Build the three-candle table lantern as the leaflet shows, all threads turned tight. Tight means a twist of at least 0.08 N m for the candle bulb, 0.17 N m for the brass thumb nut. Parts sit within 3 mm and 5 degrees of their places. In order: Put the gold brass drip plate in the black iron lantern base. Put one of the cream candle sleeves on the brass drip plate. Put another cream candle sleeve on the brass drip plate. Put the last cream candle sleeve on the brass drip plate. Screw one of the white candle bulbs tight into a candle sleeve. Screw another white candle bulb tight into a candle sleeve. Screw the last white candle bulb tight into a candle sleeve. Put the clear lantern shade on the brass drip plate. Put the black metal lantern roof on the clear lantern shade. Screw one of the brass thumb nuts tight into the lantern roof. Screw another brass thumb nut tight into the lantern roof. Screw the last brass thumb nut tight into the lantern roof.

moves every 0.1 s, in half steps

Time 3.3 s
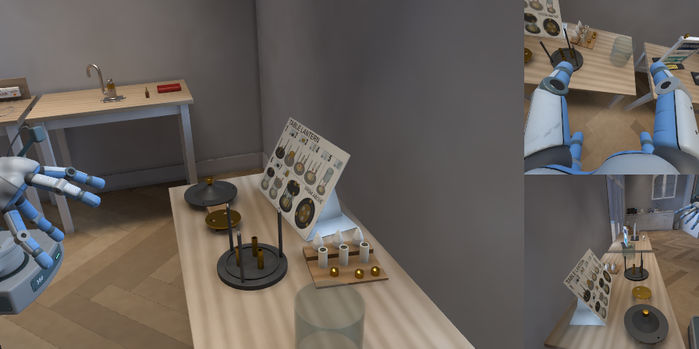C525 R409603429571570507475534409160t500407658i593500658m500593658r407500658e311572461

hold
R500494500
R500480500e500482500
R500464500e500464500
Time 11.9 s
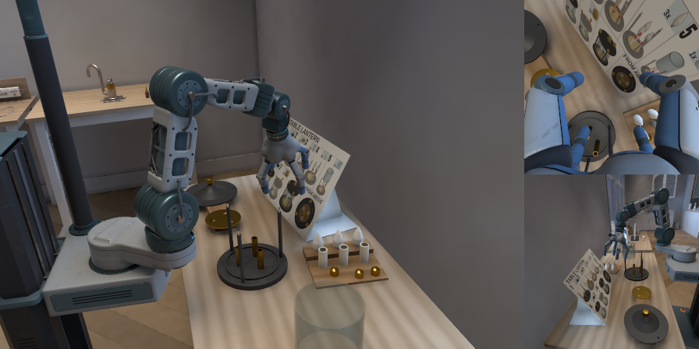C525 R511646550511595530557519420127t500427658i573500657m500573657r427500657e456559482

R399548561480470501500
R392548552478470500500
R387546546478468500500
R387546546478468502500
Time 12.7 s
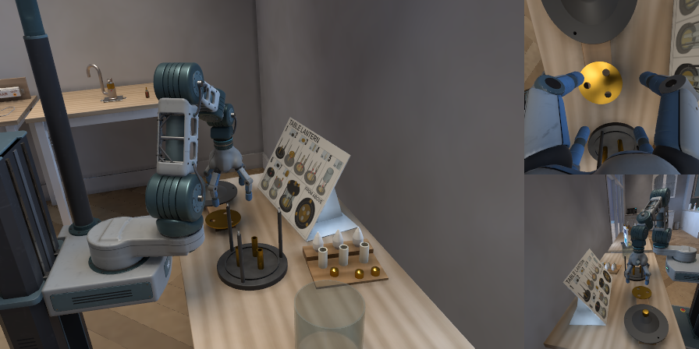C525 R466667570502600502586500449127t500427658i573500657m500573657r427500657e452563510

R468560511495490502500
R487542506499496502500
R497522501
hold
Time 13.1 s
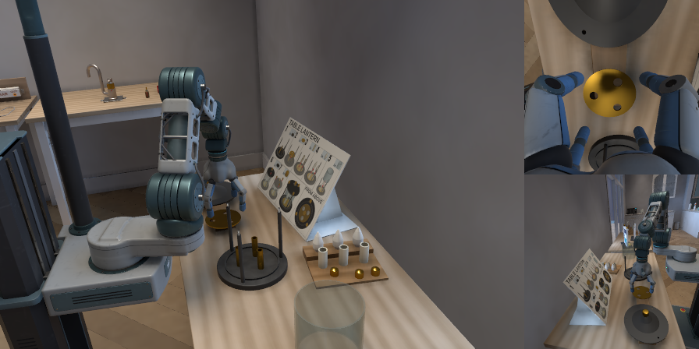C525 R462677572500600499589500454127t500427658i573500657m500573657r427500657e452566517

R503500499
hold
hold
hold
R498510499t500502500i495500501m500495501r505500501
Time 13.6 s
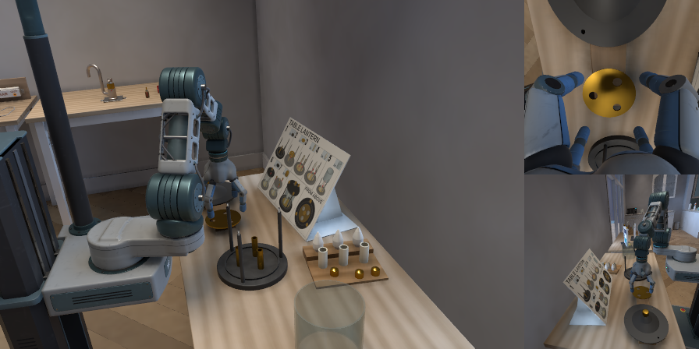C525 R462677572500600500588500453127t500427658i573500657m500573657r427500657e452566517

R496524499t500508500i487500501m500487501r513500501
R494538498t500503500i494500501m500494501r506500501
R495544496500498500500t500499500i502500500m500502500r498500500
R497538497i506500499m500506499
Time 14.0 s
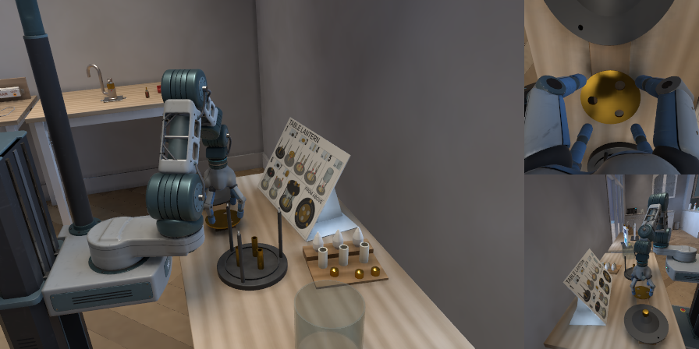C525 R461684571500600500589500454116t500431658i566500658m500566658r434500658e452568521

R498526499r495500499
R500514500
hold
hold
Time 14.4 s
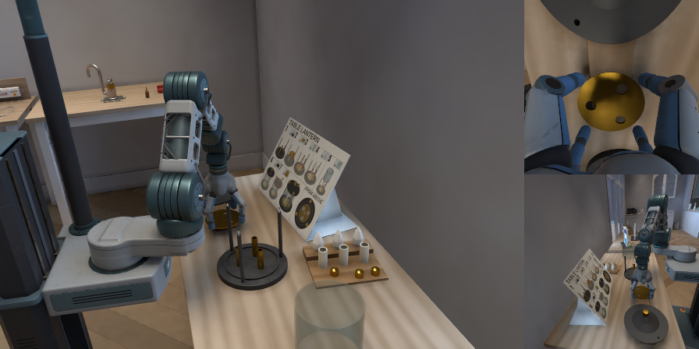C525 R461688571500600500589500454123t500429658i571500657m500571657r429500657e453570523

hold
Rt500504500i495500500m500495500r505500500
hold
Rt500504500i494500500m500494500r505500500
Rt500504500i495500500m500495500r505500500
Rt500504500i495500500m500495500r505500500
Rt500504500i495500500m500495500r505500500
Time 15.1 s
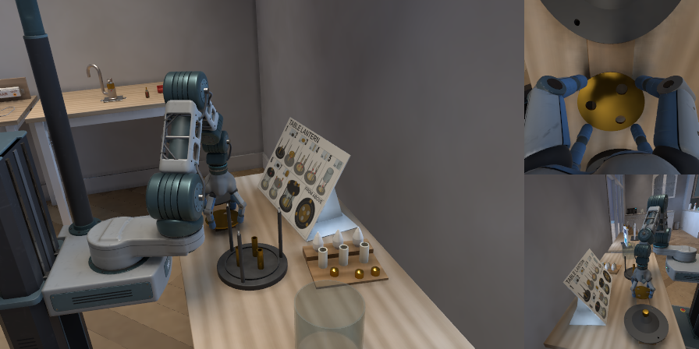C525 R461688571500600500589500454109t500435658i563500657m500563657r436500657e453570523

Rt500499500i495500500m500495500r505500500
Ri495500500m500495500r505500500
Ri495500500m500495500r505500500
Ri495500500m500495500r505500500
Ri495500500m500495500r505500500
Ri500500501m500495500r505500500
Ri501500500m500495500r499500500
Rm500495500
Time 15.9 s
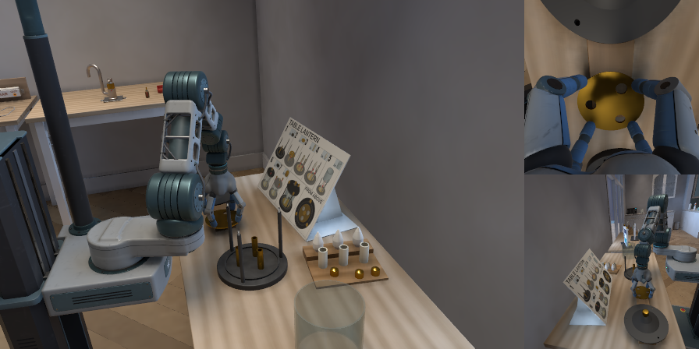C525 R461687571500600500589500454102t500434658i558500657m500554657r443500657e453570523

Rm500495500r498500500
Rt500502500i496500500m500496500r505500500
Rt500507500i489500499m500490499r512500499
Rt500511500i483500498m500485498r518500498
Rt500510500i483500498m500484497r518500498
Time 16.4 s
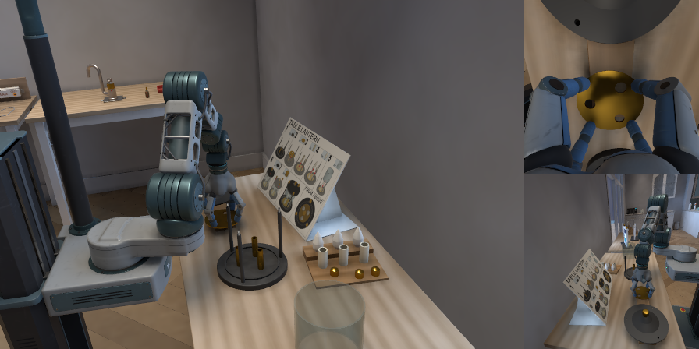C525 R461687571500600500589500454093t500440658i556500657m500553657r444500657e453570523

hold
hold
R500486500
R500466500
R501434498
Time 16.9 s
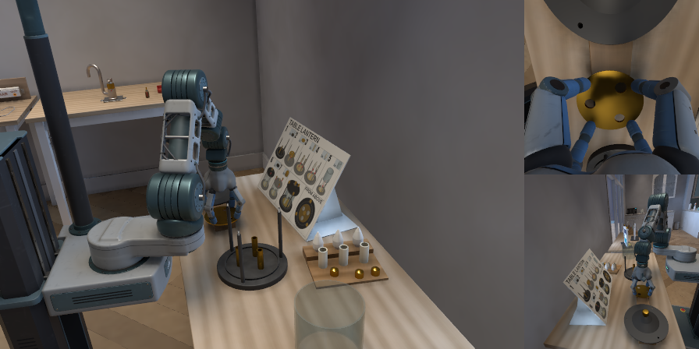C525 R461683571500600500589500454093t500440658i556500657m500553657r444500658e452568521

R502408494
R506394485
R509392476
R517396462500502500500
